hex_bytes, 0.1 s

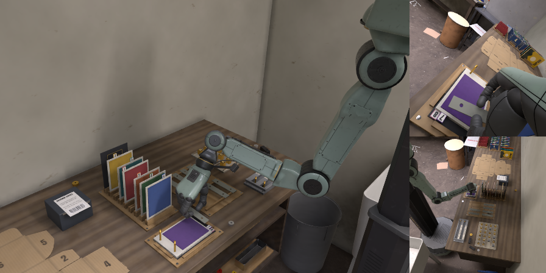R -10 842 986, 1 100 1, -69 1 -73, 8, tips 22 36 129, 24 73 131, 8 54 76, -14 51 68. Base. Camera 899, 2 48 88, 100 -3 0

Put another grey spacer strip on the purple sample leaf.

8219207EB800800800FFF800800800800800800800800800800800800800800800
